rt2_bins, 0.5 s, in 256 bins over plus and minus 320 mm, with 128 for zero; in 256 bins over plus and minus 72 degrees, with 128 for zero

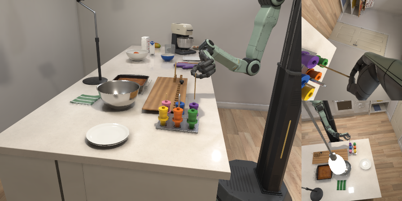R 477 421 258, 64 67 -38, -72 70 3, 0, tips 22 46 129, 25 63 131, 8 54 76, -14 52 67. Base. Camera 496 1556 588, 16 -91 -38, -98 -17 0

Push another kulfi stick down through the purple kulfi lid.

0 127 128 122 131 125 129 255 128 128 128 128 128 128 128 128 128 128 128 128 128 128 128
